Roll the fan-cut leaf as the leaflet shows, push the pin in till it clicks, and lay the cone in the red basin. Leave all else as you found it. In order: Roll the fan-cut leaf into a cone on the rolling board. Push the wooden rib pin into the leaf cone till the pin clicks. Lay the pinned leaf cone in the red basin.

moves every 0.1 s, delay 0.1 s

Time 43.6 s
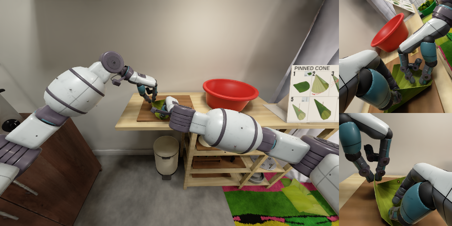C535 R489587381456578546525462589000t522544653i524574655m508554593e616577302 L473571389512597521407518469000t522451653i525434655m509445583e376573299 E500536

R498500499500506501500t497495501 L482508495506506487500t501494498i501506498m500500499
R496498497499512503500 L487506497505504490500t501493498i501507498m500500497
R493497495499517504500t497495501e470510515 L490504498504503493500t501492497i501509497
R491495494499518503500t498497501 L492504497503502495500t501494498i501508497m500499497
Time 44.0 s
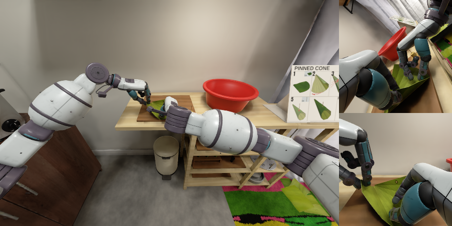C535 R488587381459577549536464586003t520541654i524574655m508555593e612579304 L467573387529591528409536478000t522451653i525434655m509445581e369582288 E500536

R488494494499515502500 L495503498503502497500t501495499i501506498
R486496495499511501500t501502499 L498503498502502500500t501497499i501503499m500500501
R487502496500506500500t502504499 L502505498503502505500m500501503
R490506497 L506506497504502511500
